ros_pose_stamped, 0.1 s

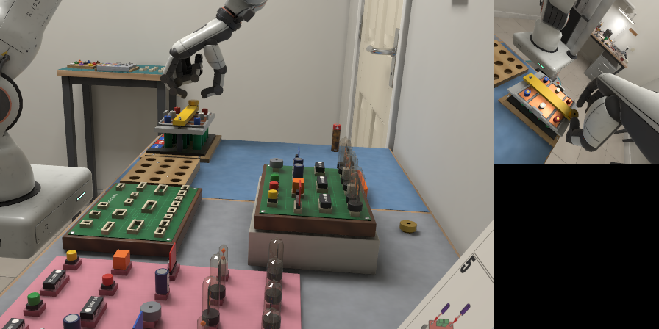R 376 359 103, 0 0 -100, -98 -17 0, 16, tips 24 40 154, 24 93 156, 9 62 94, -14 57 83, -31 57 75. Base. Camera 610 -862 338, -8 95 -31, 100 9 4
pose: {position: {x: 0.3762, y: 0.3594, z: 0.1026}, orientation: {x: -0.766, y: 0.643, z: 0.000, w: 0.003}}
gripper: {position: 0.0159}
thumb: {thumb_x: 0.0242, thumb_y: 0.0399, thumb_z: 0.1539}
index: {index_x: 0.0245, index_y: 0.0926, index_z: 0.1562}
middle: {middle_x: 0.0092, middle_y: 0.0616, middle_z: 0.0944}
ring: {ring_x: -0.0142, ring_y: 0.0571, ring_z: 0.0831}
little: {little_x: -0.0309, little_y: 0.0568, little_z: 0.0749}
base: {forward: 0.0000, left: 0.0000, turn_left: 0.000}

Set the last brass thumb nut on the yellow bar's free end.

pose: {position: {x: 0.3879, y: 0.3456, z: 0.1428}, orientation: {x: -0.796, y: 0.605, z: 0.000, w: 0.002}}
gripper: {position: 0.0190}
thumb: {thumb_x: 0.0235, thumb_y: 0.0379, thumb_z: 0.1547}
index: {index_x: 0.0243, index_y: 0.0953, index_z: 0.1567}
middle: {middle_x: 0.0092, middle_y: 0.0616, middle_z: 0.1034}
ring: {ring_x: -0.0133, ring_y: 0.0573, ring_z: 0.0891}
little: {little_x: -0.0309, little_y: 0.0563, little_z: 0.0802}
base: {forward: -0.0002, left: 0.0002, turn_left: 0.000}
